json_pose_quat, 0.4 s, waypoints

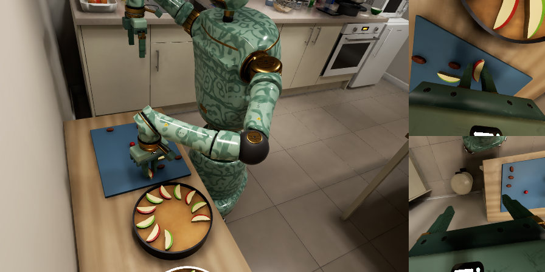R 407 -163 271, 0 0 -100, 0 100 0, 110. L 517 254 35, 0 0 -100, 98 17 0, 20. Base. Camera 730 792 704, -46 -60 -65, -85 50 14
{"right": {"position": [0.407, -0.163, 0.271], "rotation": [0.001, 0.000, -1.000, 0.000], "gripper": 0.110}, "left": {"position": [0.517, 0.254, 0.035], "rotation": [0.003, -0.643, -0.766, 0.000], "gripper": 0.020}, "base": [0.000, 0.000, 0.000]}

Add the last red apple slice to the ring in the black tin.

{"right": {"position": [0.407, -0.164, 0.271]}, "left": {"position": [0.517, 0.283, 0.073], "gripper": 0.018}}
